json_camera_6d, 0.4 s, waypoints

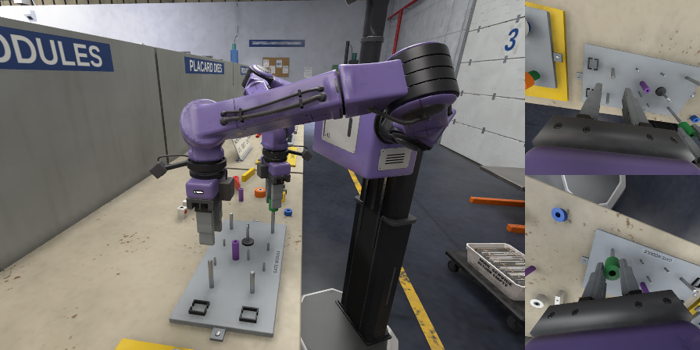R 31 73 748, -2 93 36, 37 34 -87, 27. L -102 113 530, -2 94 35, 14 -35 93, 38. Base. Camera 1307, 2 -94 -35
{"right": {"position": [0.031, 0.073, 0.748], "rotation": [0.930, -0.113, 0.349, 0.366, 0.337, -0.867], "gripper": 0.027}, "left": {"position": [-0.102, 0.113, 0.530], "rotation": [-0.990, -0.067, 0.128, 0.143, -0.347, 0.927], "gripper": 0.038}, "base": [0.000, 0.000, 0.000]}

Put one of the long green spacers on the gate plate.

{"right": {"position": [0.030, 0.100, 0.757], "rotation": [0.931, -0.113, 0.348, 0.366, 0.337, -0.868], "gripper": 0.001}, "left": {"position": [-0.102, 0.113, 0.530], "rotation": [-0.990, -0.067, 0.128, 0.143, -0.347, 0.927], "gripper": 0.038}, "base": [0.000, 0.000, 0.000]}
